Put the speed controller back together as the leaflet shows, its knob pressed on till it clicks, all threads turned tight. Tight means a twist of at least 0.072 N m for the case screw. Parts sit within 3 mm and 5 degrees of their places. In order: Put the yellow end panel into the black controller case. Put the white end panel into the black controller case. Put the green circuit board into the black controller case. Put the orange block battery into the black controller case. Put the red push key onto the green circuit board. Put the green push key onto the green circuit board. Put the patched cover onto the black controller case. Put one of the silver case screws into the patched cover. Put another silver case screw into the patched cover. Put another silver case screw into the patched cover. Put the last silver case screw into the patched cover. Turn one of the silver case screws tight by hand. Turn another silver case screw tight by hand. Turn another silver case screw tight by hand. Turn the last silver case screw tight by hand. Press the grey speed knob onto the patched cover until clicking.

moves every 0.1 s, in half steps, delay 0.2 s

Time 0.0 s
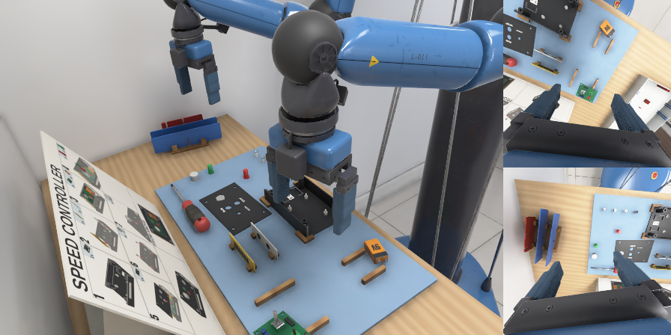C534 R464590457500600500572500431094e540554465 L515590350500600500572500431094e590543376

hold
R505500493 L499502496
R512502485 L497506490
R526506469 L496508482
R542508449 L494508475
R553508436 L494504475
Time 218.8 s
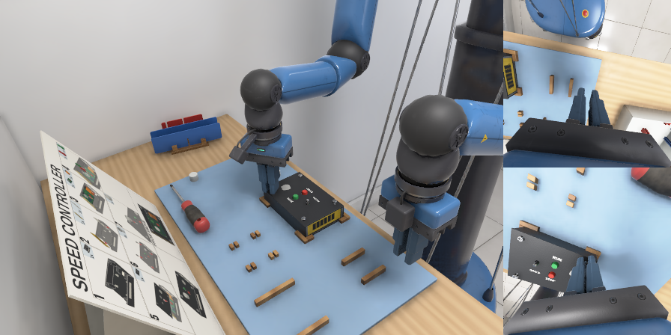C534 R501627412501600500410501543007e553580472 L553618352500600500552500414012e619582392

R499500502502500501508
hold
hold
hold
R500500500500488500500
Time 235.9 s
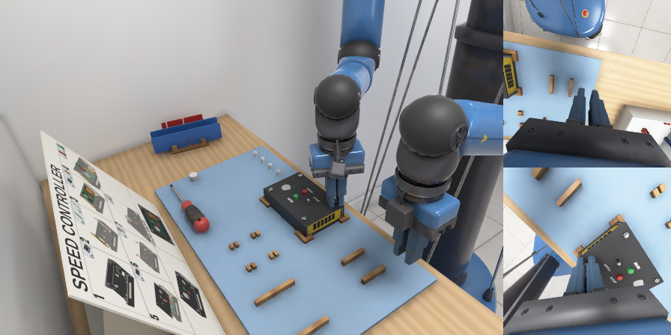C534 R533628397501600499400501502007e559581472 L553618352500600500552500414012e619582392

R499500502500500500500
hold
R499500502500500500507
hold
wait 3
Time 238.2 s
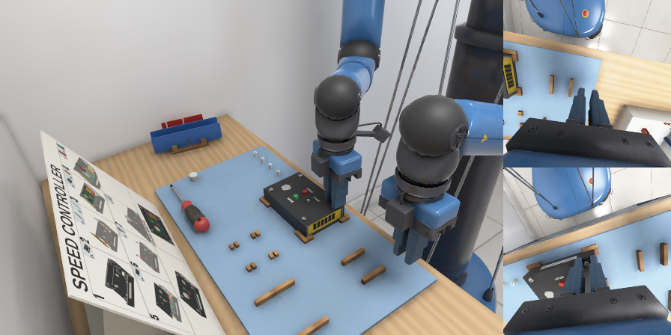C534 R533628398501600500540500408014e559581472 L553618352500600500552500414012e619582392

R500500500500392500500
R500500500500392500500
R500500500500392500500
R502500501500390500500
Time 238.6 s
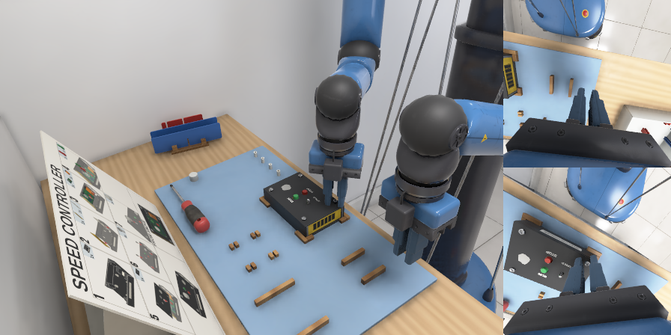C534 R533628398500600501597500477014e559581472 L553618352500600500552500414012e619582392

R502500501500392500500
R500498500498392499500
R500498500498392499500
R500500500500392500500
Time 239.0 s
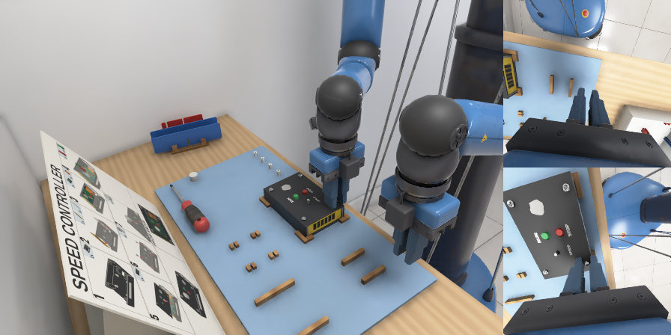C534 R533628398500600501582500557014e559581472 L553618352500600500552500414012e619582392

R500500500500392500500
R500500500500392500500
R500500500500392500500
R500500500500402500500
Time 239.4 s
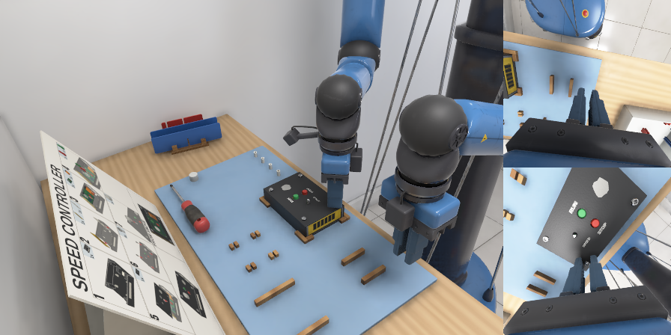C534 R533628398500600500513500599014e559581472 L553618352500600500552500414012e619582392

R500498500500418500500
R500498500500446500500
R500500500498476499500
hold
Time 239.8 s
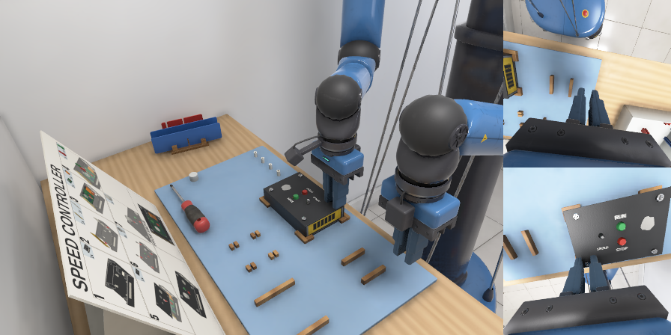C534 R533628398500600500443500582014e559581472 L553618352500600500552500414012e619582392

hold
hold
R500500500500500500491
hold
hold
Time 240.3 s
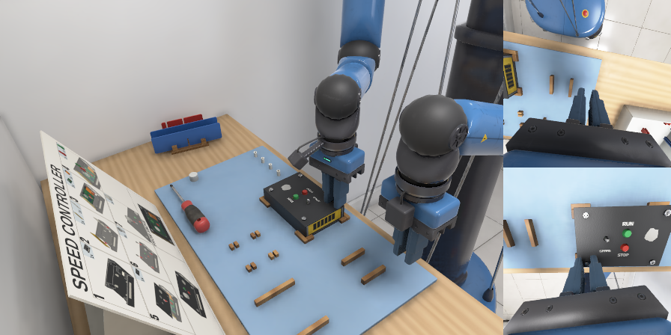C534 R533628398500600500435501576014e559581472 L553618352500600500552500414012e619582392

hold
hold
hold
R500498500500516500500
R500498500500544500497
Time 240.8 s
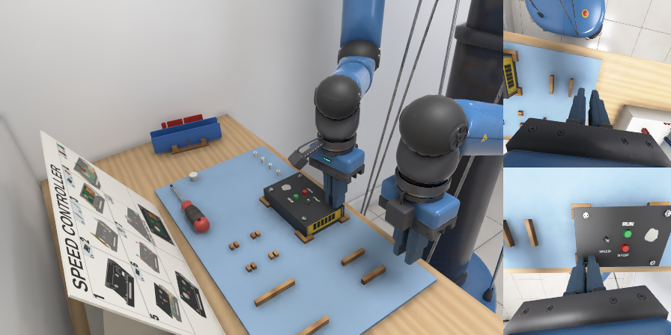C534 R533628397500600500434501576007e559581472 L553618352500600500552500414012e619582392

R500498500502570501500
R502498501502592501500
R502500501500604500500
R500500500500608500500
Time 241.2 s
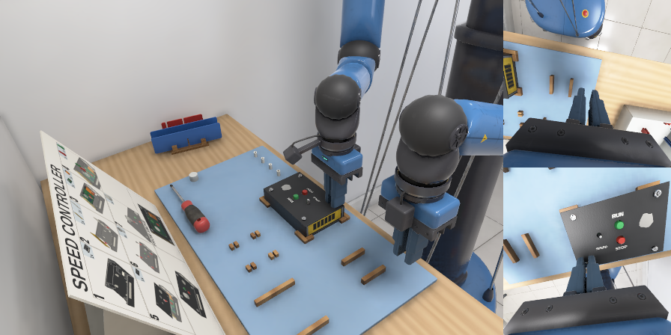C534 R533628397500600500461500592007e559581472 L553618352500600500552500414012e619582392

R500498500500608500500
R500498500502608501500
R500498500502608501500
R500498500500608500500
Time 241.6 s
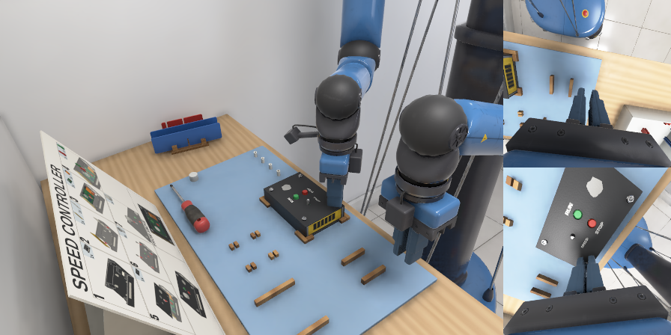C534 R533628398500600500540500592007e559581472 L553618352500600500552500414012e619582392

R500498500500608500500
R502500501500608500500
R500500500502608501500
R500498500502608501500
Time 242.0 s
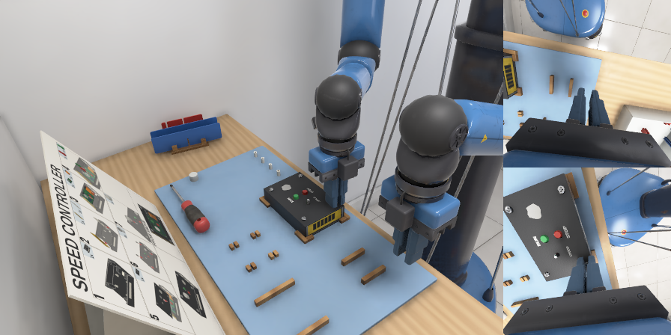C534 R533628397500600500595500532007e559581472 L553618352500600500552500414012e619582392

R500498500500608500500
R499498502500608500500
R499498502500610500500
R500500500500610500500
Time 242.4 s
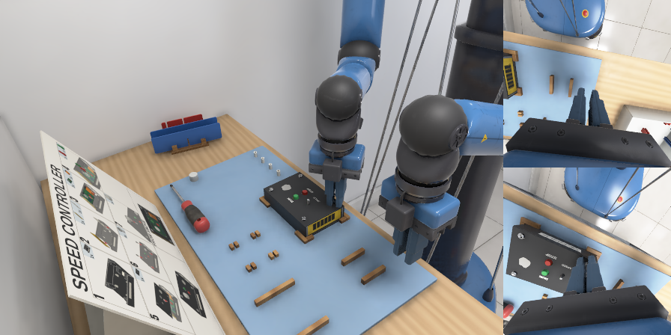C534 R533628397500600501588500452007e559581472 L553618352500600500552500414012e619582392

R500500500500608500500
R500498500502608501500
R500498500502608501500
R500498500500608500500
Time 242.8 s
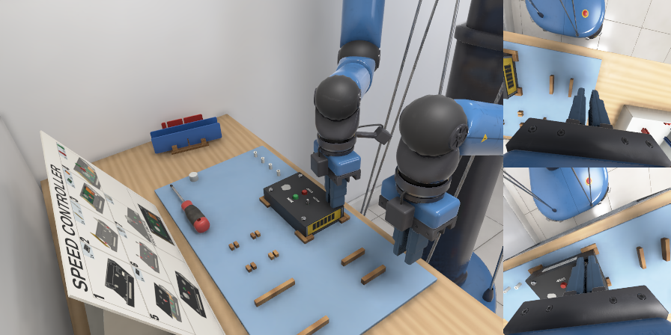C534 R533628398501600500523500403007e559581472 L553618352500600500552500414012e619582392

R500498500499608502500
R502500501499608502500
R502500501500608500500
R500498500500608500500
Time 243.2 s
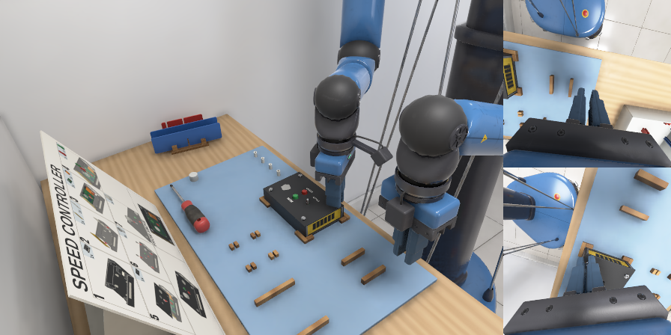C534 R533628397501600500444501417007e559581472 L553618352500600500552500414012e619582392

R500498500500598500500
R500498500500582500500
R500498500500556500500
R500498500500524500500
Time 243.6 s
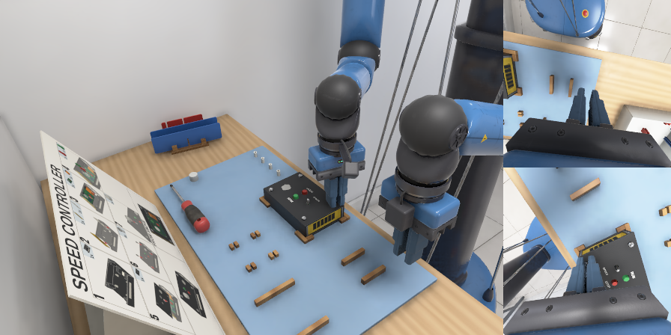C534 R533628397501600500402500482007e559581472 L553618352500600500552500414012e619582392

hold
hold
hold
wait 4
R502498501500500500507
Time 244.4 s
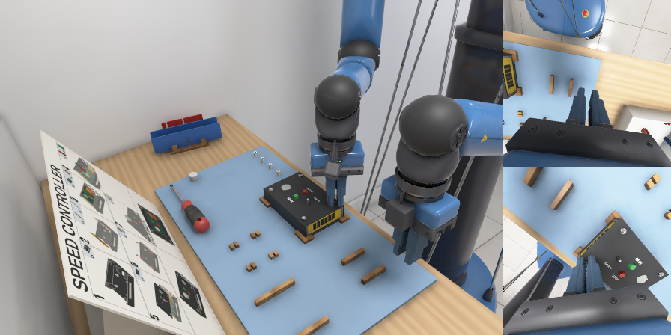C534 R533628397501600499400501507007e559581472 L553618352500600500552500414012e619582392

hold
hold
R500498500
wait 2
R500500500502486501500
R500500500500458500500
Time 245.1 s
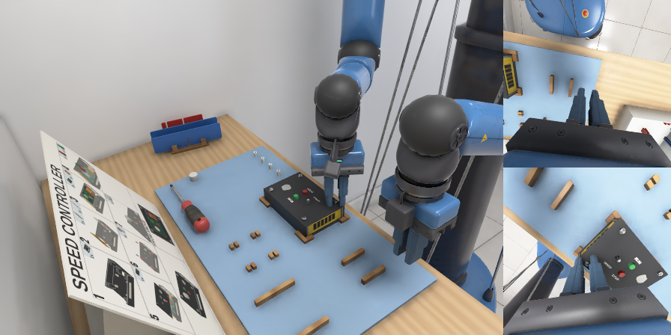C534 R533627397501600499400501507014e559581472 L553618352500600500552500414012e619582392

R500500500500430500500
R499498502500408500500
R502498501500396500500
R502500501500392500500
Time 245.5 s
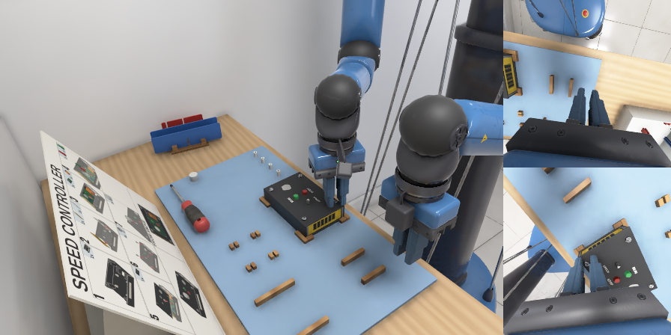C534 R533628397500600500403500477014e559581472 L553618352500600500552500414012e619582392

R500500500500392500500
R500500500501392498500
R500498500501392498500
R500498500498392499500
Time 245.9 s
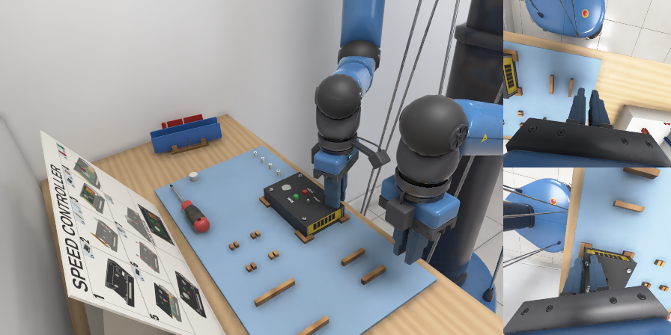C534 R533627398500600500450500413014e559581472 L553618352500600500552500414012e619582392

R500500500498392499500
R500500500500392500500
R500498500500392500500
R500498500500392500500
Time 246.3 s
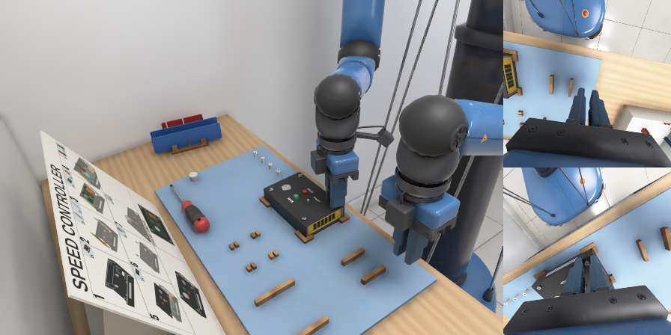C534 R533627398501600500530500405014e559581472 L553618352500600500552500414012e619582392

R500500500500392500500
R500500500500392500500
R500500500500392500500
R500498500500392500500
